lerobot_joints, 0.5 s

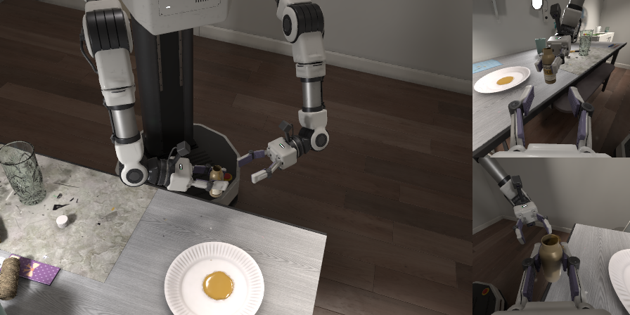R joints 100 12 81 92 -72 19, 643 -145 107, 33 91 -26, 94 -34 0, 31. L joints 88 -9 59 97 -78 22, 631 -55 90, 5 -99 -12, -99 -3 -11, 62. Torso joints 658. Camera 1295 -514 939, -60 38 -71, 47 88 7
{"right_j1.pos": 99.8, "right_j2.pos": 11.9, "right_j3.pos": 80.7, "right_j4.pos": 92.2, "right_j5.pos": -71.5, "right_j6.pos": 19.3, "right_grip.pos": 33, "left_j1.pos": 88.1, "left_j2.pos": -8.8, "left_j3.pos": 59.1, "left_j4.pos": 96.8, "left_j5.pos": -78.3, "left_j6.pos": 22.2, "left_grip.pos": 65, "t1.pos": 658.2}

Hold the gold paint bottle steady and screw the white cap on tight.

{"right_j1.pos": 99.7, "right_j2.pos": 11.9, "right_j3.pos": 80.6, "right_j4.pos": 92.2, "right_j5.pos": -71.6, "right_j6.pos": 19.4, "right_grip.pos": 23, "left_j1.pos": 82.4, "left_j2.pos": -12.9, "left_j3.pos": 56.6, "left_j4.pos": 109.9, "left_j5.pos": -78.9, "left_j6.pos": 23.5, "left_grip.pos": 65, "t1.pos": 658.2}
